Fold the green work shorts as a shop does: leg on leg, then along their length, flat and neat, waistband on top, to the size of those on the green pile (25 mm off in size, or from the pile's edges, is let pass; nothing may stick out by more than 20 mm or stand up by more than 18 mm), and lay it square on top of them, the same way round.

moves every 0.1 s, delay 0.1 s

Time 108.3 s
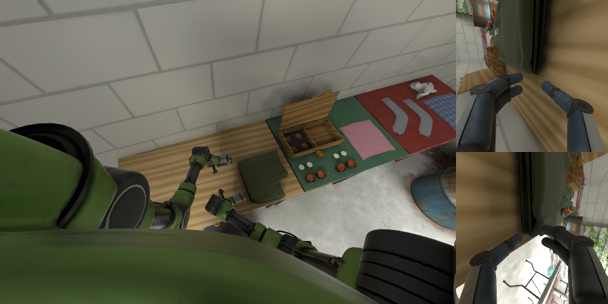C562 R519730294574557535552418525029t500476645i512523646m488523646e554655233 L500730351580557517444582488030t500524646i512477646m488477646e451654263

hold
hold
R502496500500502502500t500495500i500505500m500505500 L500497499500498501500t500504499i500496500m500496500
R505491501499504503500t500487500i500513500m500513500 L500495499499496503500t500512499i500488500m500488500
R508487502499505504500t500479500i500521500m500521500 L501493499499495504500t500513500i500487500m500487500
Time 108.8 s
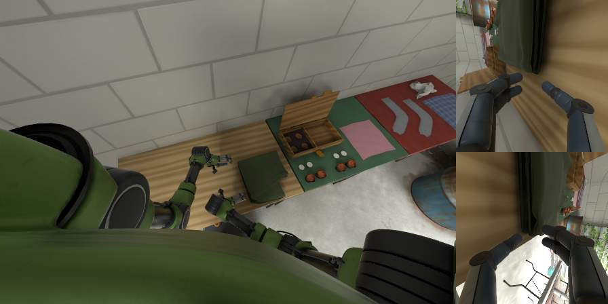C562 R519729294574558534553419524033t500474645i512525646m488525646e554655233 L500729351580558517444582488033t500525646i512476647m488476647e451654263

R509484503499506504500t500474500i500526500m500526500 L501492498498494505500
R510483504499507505500t500472500i500528500m500528500 L502491498498493506500t500504500
R511482505498508506500t500473500i500525500m500525500 L501490498498492506500
R514482505498509506500t500479501i500525500m500525500 L502490498497492506500
R515481506498509506500t500487500m500517499 L501490498497491507500
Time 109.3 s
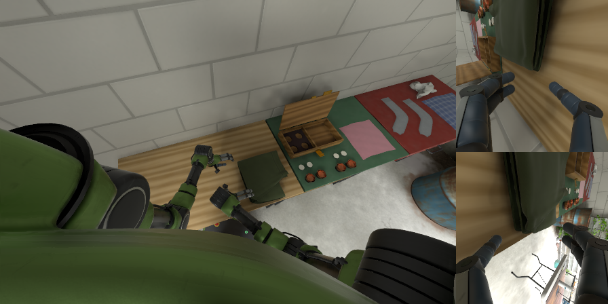C562 R523722296572565525561424520107t500437646i512561647m488561647e557655231 L500726351573564523439576479055t500537646i512464646m488464647e450655261

R516482507498510506500t500491499i500509499 L502490499497491507500
R517484508498510507500 L502491498497490508500
R519488509498511507500 L503492498497490508500
R521492511499512508500t500499500 L503493498497489508500
R523495513500514509500 L503494498496488508500
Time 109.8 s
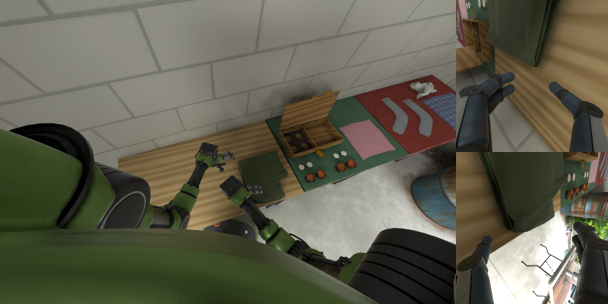C562 R530716299568573512572431513126t500425645i512573647m488574646e559654228 L501722351561573530435568467055t500537645i512464646m488464647e450655259

R526497515502516510500 L503495498496487508500
R528499519503517510500 L504497498494485507500
R530499522504518511500 L506499497493483507500
R533499526504519511500 L509499497491481506500
R535499528504520511500 L512499497491479506500
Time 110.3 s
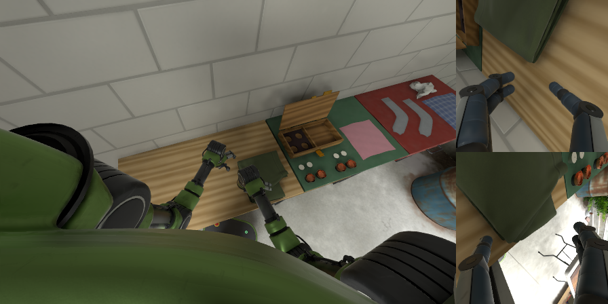C562 R542715307556582499582444491126t500425646i512574646m488574646e559654227 L502721350545582535437557447055t500537645i512464646m488464647e451655262

R536500531504520511500 L514499497491479506500
R536500533504519511500 L516499496491479506500
R536500534504519511500 L517500496491479506500
R535500534504520511500 L517500496491479506500
R534500533505520512500 L517499496491479506500
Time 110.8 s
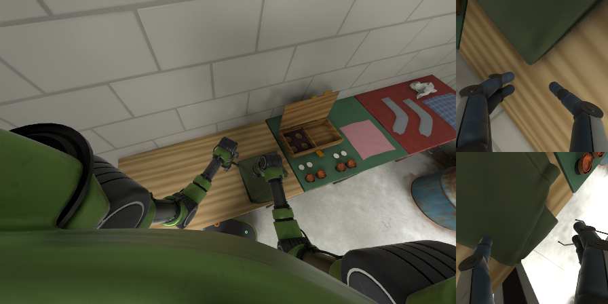C562 R557715321539591489584459464126t500425646i512574646m488574646e557655233 L508721349525590535454543423055t500537645i512464646m488464647e456654269

R533500532505520512500 L517499495491479505500
R530500529504519511500 L516500495491479505500
R527501527504519510500 L515500495491480505500
R523502525504518509500 L513500496491481504500
R520503522505517507500 L511501497492483502500
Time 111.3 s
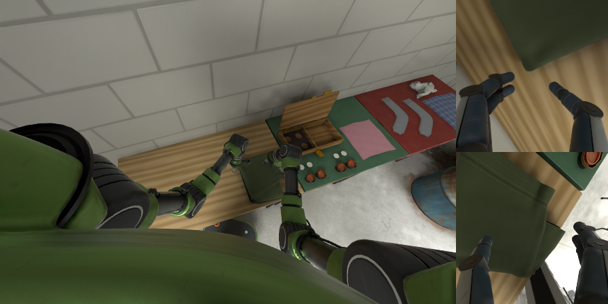C563 R569716334519597485575476438126t500425646i512574646m488574646e558653245 L515722347507596528478529407055t500537645i512464646m488464647e463652278

R518504520506516505500 L509503497492484501500
R517506519506515503500 L508504497492485500500
R515509517506515503500 L508504496492485499500
R513510517505514503500 L508505496493486499500
R512512515505514503500 L508505497493487499500
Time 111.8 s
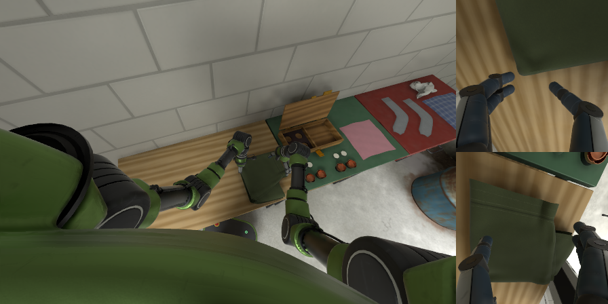C563 R577719343508599490559487420126t500425646i512574646m488574646e561652251 L519723345501599517501517401055t500537645i512464646m488464647e468649284

R511512514505513502500 L507506497494487499500
R510512513505513502500 L506506497494488499500
R508512512504512502500 L505506497494489499500
R507512510504511502500 L504506497495490500500
R506511509504510502500 L504506497495490500500
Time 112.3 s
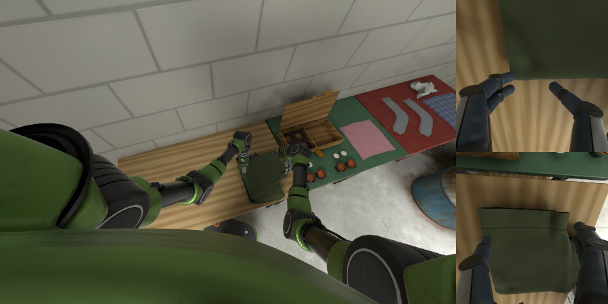C563 R582725349503600495542494410126t500425646i512574646m488574646e563651254 L522726344500600507519507402055t500537645i512464646m488464647e470647288

R505509508504508502500 L504505497496491500500
R504507507503507502500 L503504497496493499500
R502505504502505501500 L502502498498495499500
hold
hold
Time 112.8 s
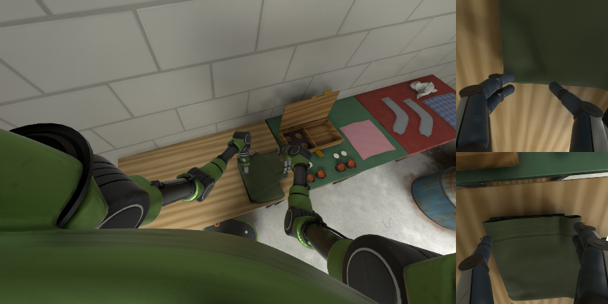C563 R584729353500600499532499405126t500425646i512574646m488574646e564651256 L523728343499600502530502405055t500537645i512464646m488464647e472646291

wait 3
R499499499 L499500499
L498500499
hold
hold
R499499499
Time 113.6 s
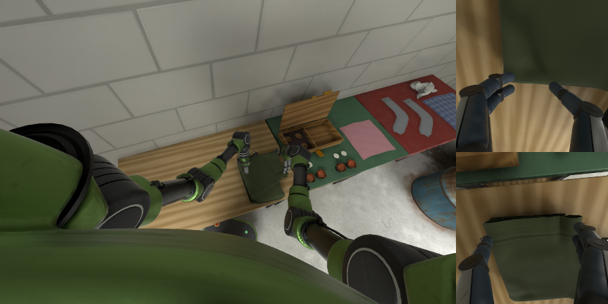C563 R584729353500600499532499405126t500425646i512574646m488574646e564651256 L523729343500600502530502405055t500537645i512464646m488464647e472646291

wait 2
R499502499 L500502499
R499505499 L500505499
R499508499 L500508500
R500509499 L500510500
R500511499 L500511500
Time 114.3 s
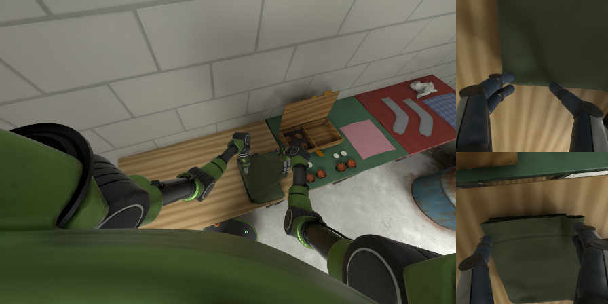C563 R583731353500600499532499405126t500425646i512574646m488574646e564651257 L523731343500600502530502405055t500537645i512464646m488464647e472646291

R500511499 L499511499
R500510499 L499510499
R500507499500500499500 L499508499
R500504499 L499505499499500500500
hold
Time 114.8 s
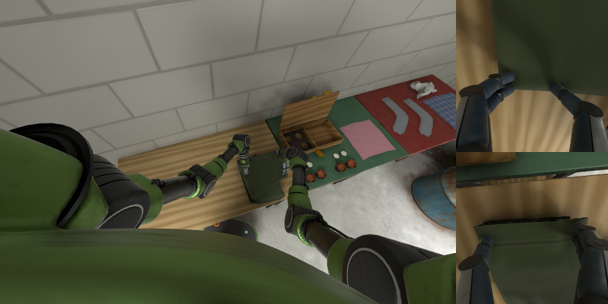C563 R584735353500600499532499405126t500425645i512574646m488574646e565650258 L523735343500600502530502405055t500536645i512464646m488464646e473645293

Lt500501500
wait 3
R499500499 Li500501500m500501500
R499501499 L499501498
R499502499 L499502499
hold
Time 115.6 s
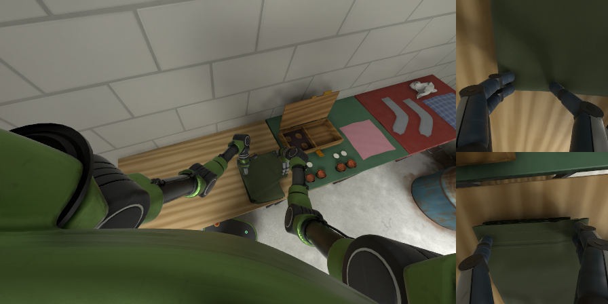C563 R584736353501600499532499405126t500425645i512574646m488574646e565650259 L523735344499600501530501405055t500537645i512464646m488464646e474644294

R500502499 L499502499t500501501
R500502499 L499502498
R500503499 L499502498t500501501
Rt500501500 L499502498
L499503498
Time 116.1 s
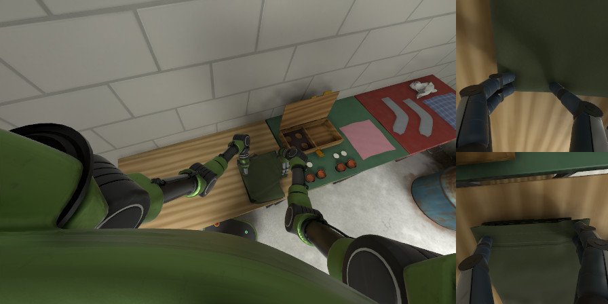C563 R584737353500600499532499405126t500424645i512574646m488574646e565650259 L523736344500600501530501405055t500537646i512465646m488465646e474644295

R499502499 Li500500501m500500501
Rm500499501
hold
R500502499i500500501 Li500499500
R500503499 L499503499500500500500t500502500
Rt500502501
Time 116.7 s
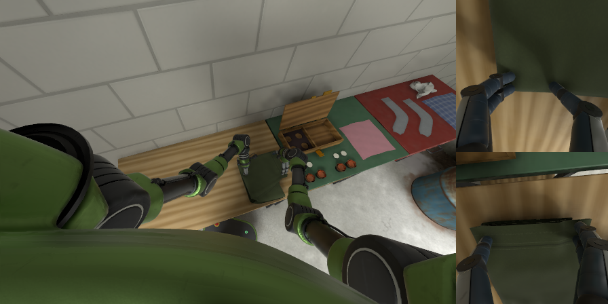C562 R584737353500600499532499405126t500424645i512574646m488575647e565650260 L524736344500600501530501405055t500537646i512465647m488465647e474644295

hold
Lt500501499
Ri500499500m500498501 Lm500499499
hold
Rm500497501 Lt500501500
Lm500499500
hold
R500502499 L499503498t500501501
Ri500499500 Li500498500
Lm500499501
Rt500502501
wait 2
Rm500497500
Ri500498501 L500498499500500500500i500499501
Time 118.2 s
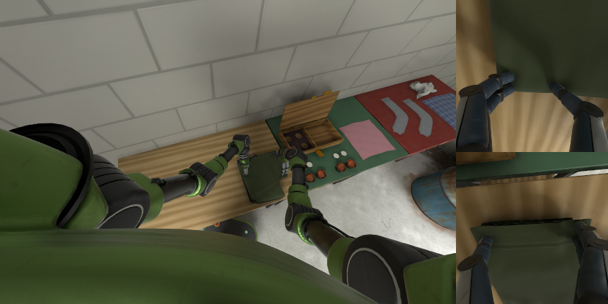C562 R584737353500600499532499405126t500425645i512574646m488575647e566650260 L524736344500600501530501405055t500537645i512464646m488464647e475644296

L499496499
Rm500497501 L499493498
L499491497t500501501
Rt500502501m500497502 L500488496
L501487496i500501500m500501500
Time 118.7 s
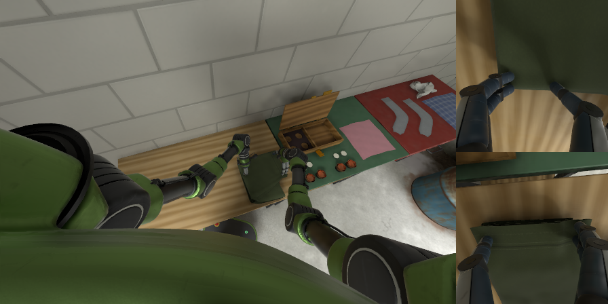C562 R584737353500600500532500405126t500425645i512574646m488574646e565650260 L523734343500600501530501405057t500538646i512463647m488464647e474644294

L501488494t500499500
L502490491t500499499
L504492484
L507493477
L509495469
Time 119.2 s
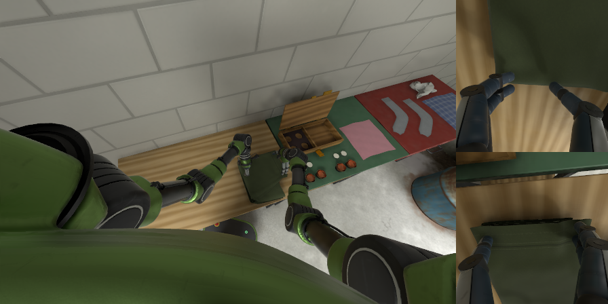C562 R584737353500600499532499405126t500425646i512574646m488574647e566650260 L525729339500600501530501405056t500537646i512464647m488464647e472647290

L511496465
L511498463
L512500463
Ri500498501 L511501464
L511502465
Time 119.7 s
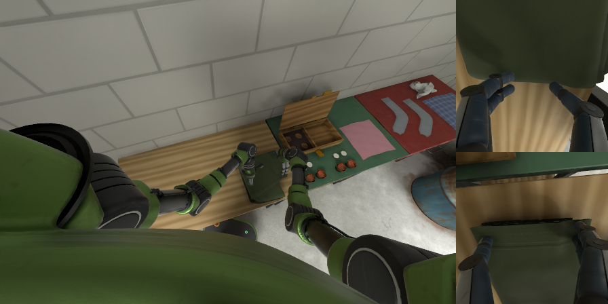C562 R584737353500600499532499405126t500425646i512574646m488574647e566650260 L530728325500600501530501405056t500537645i512464647m488464647e468650280

L509504469
L508505476
Rt500501501 L505506484
L503508490
L501510494
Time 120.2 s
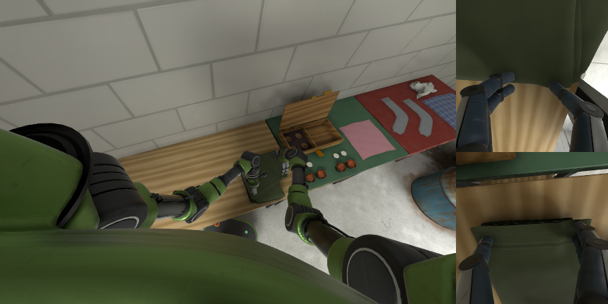C562 R584737353500600499532499405126t500425646i512574647m488574647e566650260 L533730314500600501530501405056t500537645i512464647m488464647e466652274

Ri500498501 L501511495
L501511497
L500510498
Rt500502500 L500508499
Li500500499
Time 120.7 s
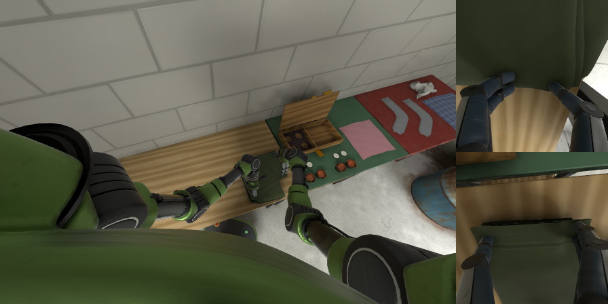C562 R584737353500600500532500405126t500425646i512574647m488574647e566650260 L534735312500600501530501405056t500537645i512464647m488464647e467652274

hold
Ri500498500m500498501
Lm500500499
hold
Li500501500
L500501499
L500502500
Ri500498501 L500503500i500501501
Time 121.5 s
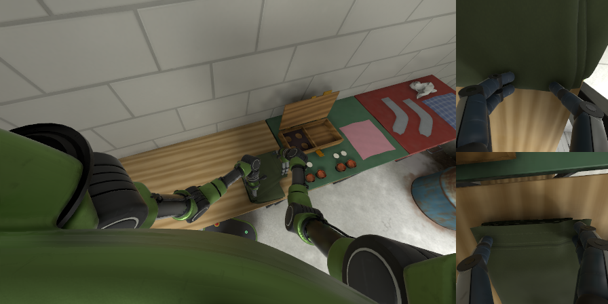C562 R584737353500600499532499405126t500425645i512574646m488574647e566650260 L534736312500600501530501405056t500537645i512464646m488464646e467652274

L499503500
Lm500500501
L499502499
Rt500501501 L500503499
hold
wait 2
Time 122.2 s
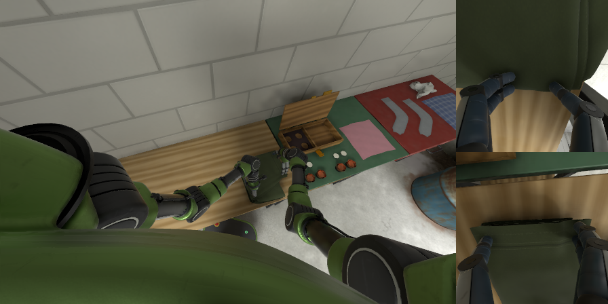C562 R584737353500600499532499405126t500425646i512574647m488574647e566650260 L534736313500600501530501405055t500537645i512465647m488464647e468652275

Ri500499501 Li500500501
Rt500502500 L499503499t500500501
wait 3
Li500499500
Lt500501500
hold
Ri500499500 Lm500501499
Rt500502501
hold
Lt500501499
Rt500502502 Lm500499500
Li500499501
